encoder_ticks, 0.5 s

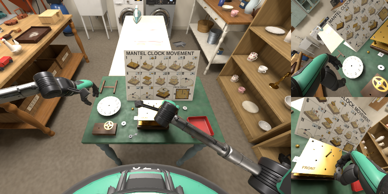R joints 15 28 -53 120 -7 -97 76, 371 -87 968, 0 0 -100, 93 -38 0, 17, tips 16 29 124, 24 59 125, 6 62 125, -10 40 64, -21 40 58. L joints 64 78 -87 123 46 -45 47, 426 253 1031, 1 1 -100, -97 25 0, 36, tips 15 -21 124, 23 -72 125, 6 -72 125, -10 -40 66, -22 -40 60. Torso joints 435. Base. Head 0 52. Camera 77 1 1488, 62 0 -78, 0 -100 0
2220,2370,1445,3418,1965,942,2912,17,16,29,124,24,59,125,6,62,125,-10,40,64,-21,40,58,2781,2935,1057,3442,2567,1532,2579,36,15,-21,124,23,-72,125,6,-72,125,-10,-40,66,-22,-40,60,435,0,0,2048,2049,2634

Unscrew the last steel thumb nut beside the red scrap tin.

2346,2644,1396,3429,2477,1448,2262,1,15,43,120,23,52,123,6,56,123,-10,40,59,-21,40,54,2781,2934,1057,3440,2567,1533,2578,36,15,-21,124,23,-72,125,6,-72,125,-10,-40,66,-22,-40,60,435,0,0,2048,2048,2634
